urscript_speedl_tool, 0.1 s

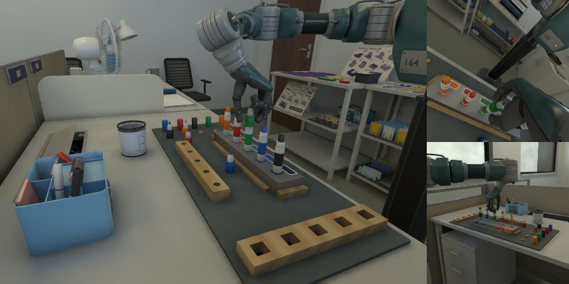R 95 171 621, -4 100 -1, 95 4 31, 33, tips 15 23 125, 24 71 125, 7 71 125, -10 40 66, -21 39 59. Base. Camera 304, 1 36 93, 100 -3 0

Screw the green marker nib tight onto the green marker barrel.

speedl(in_tool([0.002, -0.006, -0.001, 0.00, -0.04, -2.08]), a=5)
rq_move(166)
set_thumb([0.000, 0.000, 0.000])
set_index([0.000, 0.000, 0.000])
set_middle([0.000, 0.000, 0.000])
set_ring([0.000, 0.000, 0.000])
set_little([0.000, 0.000, 0.000])
set_base([0.000, 0.000, 0.00])
